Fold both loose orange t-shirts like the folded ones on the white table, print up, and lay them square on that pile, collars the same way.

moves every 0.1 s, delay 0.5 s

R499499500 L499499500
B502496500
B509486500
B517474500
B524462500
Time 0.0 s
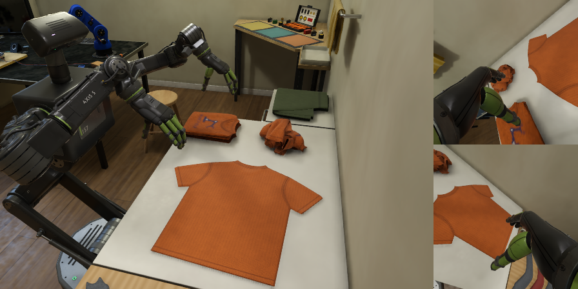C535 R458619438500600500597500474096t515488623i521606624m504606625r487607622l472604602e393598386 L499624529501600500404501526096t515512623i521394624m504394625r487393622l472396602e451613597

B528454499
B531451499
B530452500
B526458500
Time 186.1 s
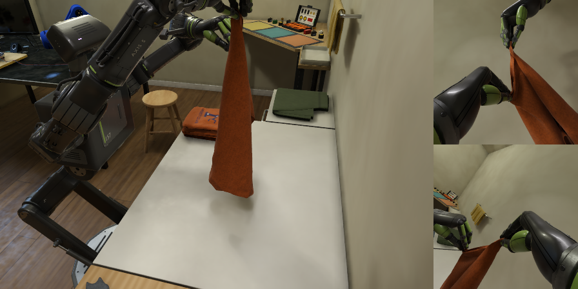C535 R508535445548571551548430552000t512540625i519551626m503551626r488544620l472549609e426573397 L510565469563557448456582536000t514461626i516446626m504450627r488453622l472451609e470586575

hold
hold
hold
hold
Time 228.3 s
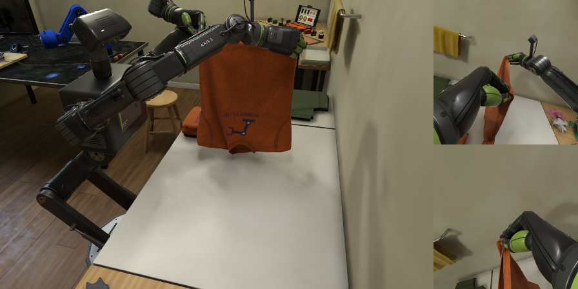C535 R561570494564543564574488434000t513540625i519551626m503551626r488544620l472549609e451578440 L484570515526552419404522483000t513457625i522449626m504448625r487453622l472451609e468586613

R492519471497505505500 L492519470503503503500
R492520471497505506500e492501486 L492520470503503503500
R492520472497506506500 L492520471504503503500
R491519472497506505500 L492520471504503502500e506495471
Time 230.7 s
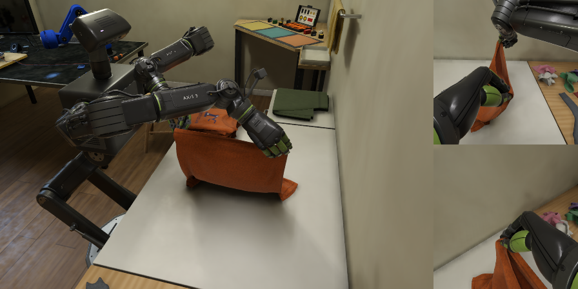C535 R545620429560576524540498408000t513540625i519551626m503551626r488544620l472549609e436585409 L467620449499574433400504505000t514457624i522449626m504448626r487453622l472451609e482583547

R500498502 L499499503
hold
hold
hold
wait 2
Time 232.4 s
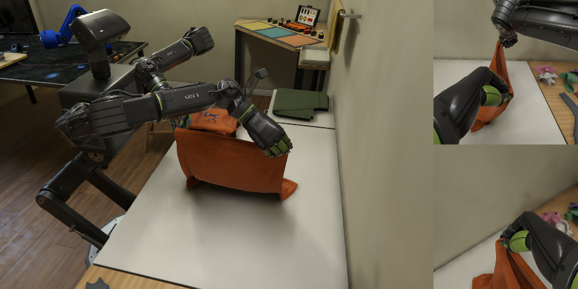C535 R545620429560576524539498408000t513540625i519551626m503551626r488544620l472549609e437585409 L468620450499574433400504505000t514457624i522449626m504448626r487453622l472451609e482583548

R501499508 L501499509 B500490503
R502499508500501500500 L502499510 B499489504
R501499508 L501499510500501500500 B498488504
R500498509e504496508 L501498511 B499487504
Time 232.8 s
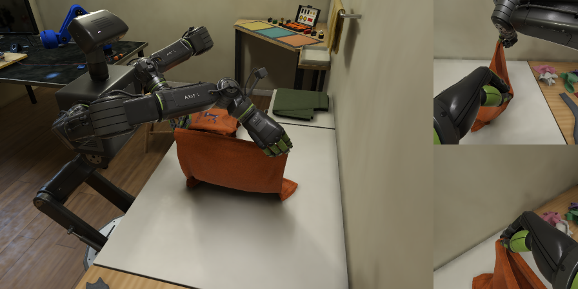C535 R545620429560577524539498408000t513540625i519551626m503551626r488544620l472549609e438585407 L467620450499574433400504505000t514457624i522449626m504448626r487453622l472451609e481583549

R500498509500501499500 L501499512500501500500 B499487504
R502499509 L502500512500501500500 B499486505
R502500510500501500500 L503499512500501500500 B498485505
R501498510 L502499512 B498485505
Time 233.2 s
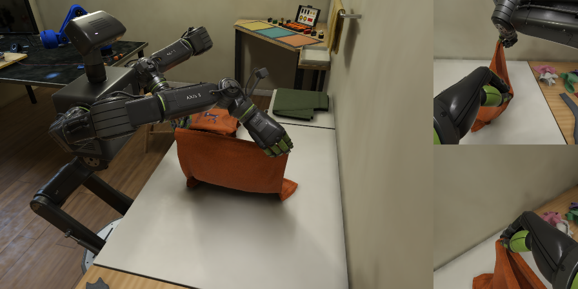C535 R546620429560577524539498408000t513540625i519551626m503551626r488544620l472549609e439585406 L468620450500574433400504505000t514457624i522449626m504448626r487453622l472451609e480583549

R501498510500501500500 L501499512500501500500 B499485505
R501498511500502500500 L501499514500502500500 B499484505
R502499512 L503499514 B498483505
R502499511 L503499513e499501516 B498483506
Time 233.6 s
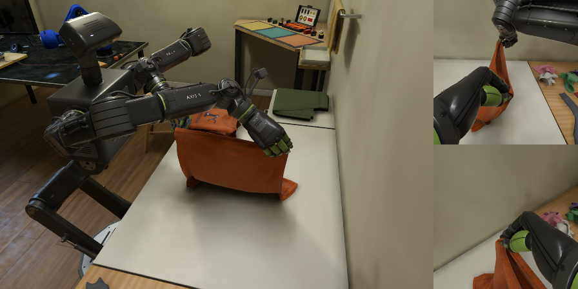C535 R545620430560576524540498408000t513540625i519551626m503551626r488544620l472549609e440583403 L468620450499574433400504505000t514457624i522449626m504448626r487453622l472451609e478585550

R501499510500501500500 L501498513500501499500e498500517 B499483506
R501499511 L502498514 B499483506
R502499511500501500500 L503499514500501500500 B498483505
R502499511 L503499514500501500500 B498483505
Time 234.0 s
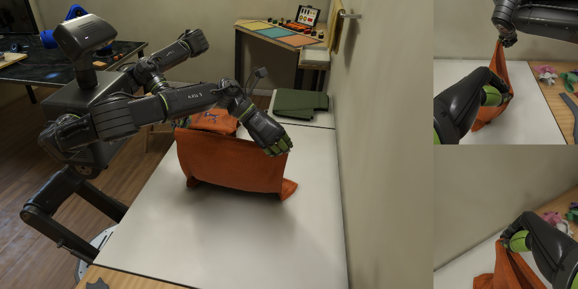C535 R545620430560577524539498408000t513540625i519551626m503551626r488544620l472549609e442583401 L468620450499574433400503505000t514457624i522449626m504448626r487453622l472451609e476586552

R501498511499502499500 L501499514500502500500 B498482506
R501498511 L501499514 B499482506
R502499511500501500500 L502499513 B499483506
R502499510e505499512 L503500513500501500500 B498483506
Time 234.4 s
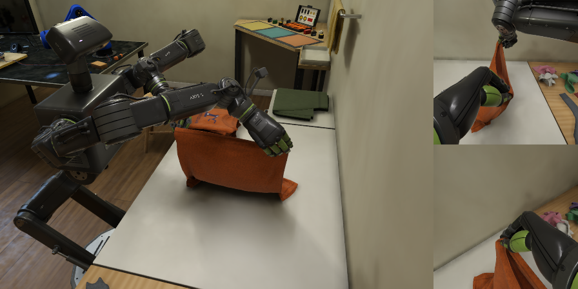C535 R545620430559577524540498408000t513540625i519551626m503551626r488544620l472549609e443583399 L468620450500574433400504505000t514457624i522449626m504448626r487453622l472451609e473586553

R501499511500501500500e504498512 L503500514 B498483506
R500497510 L501499514500501500500 B498483505
R501498509500501500500 L501498512 B499484505
R502500509500502500500 L502499512500501500500 B499484505
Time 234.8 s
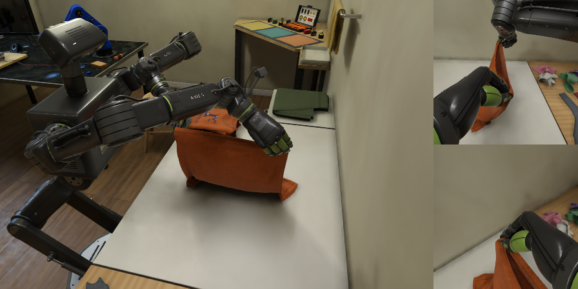C535 R545620430560576524539497408000t513540625i519551626m503551626r488544620l472549609e445583397 L468620450500574433400504505000t514457624i522449626m504448626r487453622l472451609e469589555

R502500510 L503499512500502500500 B499485505
R501500510 L502499512 B498485505
R500498509500501499500 L501499511 B498485505
R500498508 L500499510 B499486505
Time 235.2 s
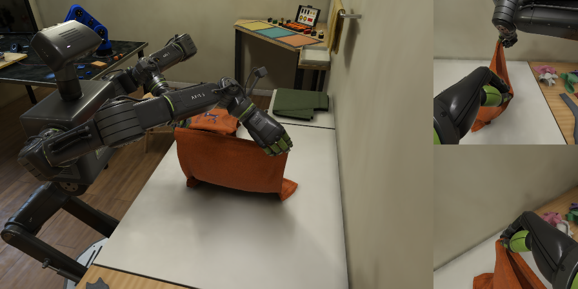C535 R545620430560577524540498408000t513540625i519551626m503551626r488544620l472549609e446582395 L467620450500574433400504505000t514457624i522449626m504448626r487453622l472451609e465591556

R501499507500501500500 L501499509500501500500e492502513 B499487504
R502500507 L502499509e492502512 B499488504
R501499507 L502499509500501500500 B499488504
R500498507 L500499508 B499489504
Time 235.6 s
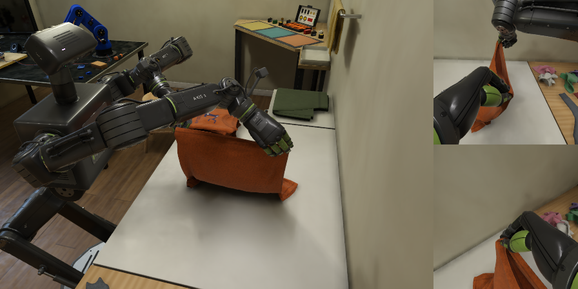C535 R545620430560577524540498408000t513540625i519551626m503551626r488544620l472549609e447583394 L468620450500574433400504505000t514457624i522449626m504448626r487453622l472451609e460594558

R500498505500501500500 L500499507 B499490503
R500498504 L500498507500501500500 B499491503
R500499505500501499500 L501499506 B499491503
R500499504 L501499505 B499492503
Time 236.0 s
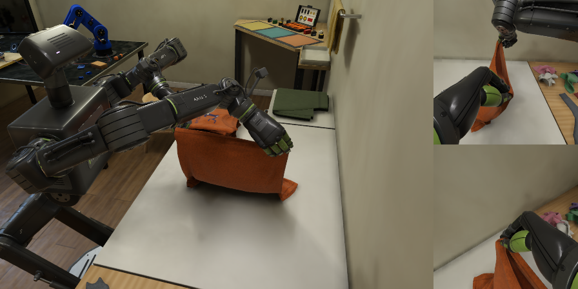C535 R546620430560577524540498408000t513540625i519551626m503551626r488544620l472549609e448584393 L468620450500574433400504504000t514457624i522449626m504448626r487453622l472451609e453596559

R500499503 L500499504 B499493502
R500499502 L499499504 B500494502
R499499502 L499499503 B500495502
R500499502 L500499502501501499500 B500497501
